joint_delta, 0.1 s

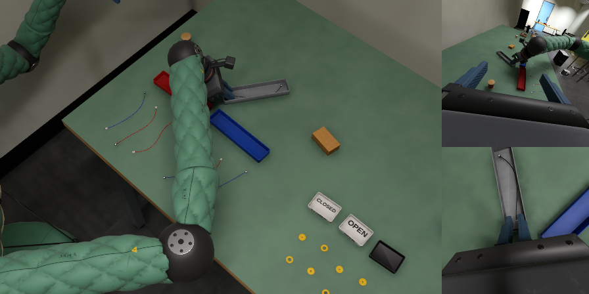R joints 93 11 -92 93 60 -86 -93, 833 182 25, 53 -3 -85, -6 -100 0, 12. L joints 17 45 27 123 -80 76 -18, 632 456 218, 62 -76 -20, -77 -64 5, 110. Torso joints 447. Camera 623 -620 1159, 11 49 -87, 97 -24 -1

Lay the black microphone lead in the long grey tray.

R519501517508520479495505
